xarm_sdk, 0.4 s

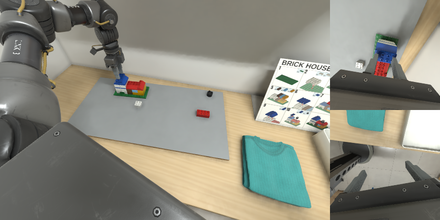R 313 -409 284, 0 0 -100, 61 -79 0, 110. L 519 581 133, 0 0 -100, 91 40 0, 38. Base. Head 32 51. Camera 115 40 606, 53 33 -78, 53 -85 0
right.set_servo_cartesian([313.3, -408.8, 284.2, 180.0, 0.1, 37.6])
right.set_gripper_position(848)
left.set_servo_cartesian([519.2, 580.5, 132.7, 179.9, 0.0, 113.9])
left.set_gripper_position(291)
base.move(0.0, 0.0, 0.0)
head.move(32.0, 51.1)

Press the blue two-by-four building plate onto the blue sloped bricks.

right.set_servo_cartesian([313.2, -408.9, 284.2, 180.0, 0.1, 37.6])
left.set_servo_cartesian([519.1, 580.8, 112.1, 180.0, 0.0, 113.9])
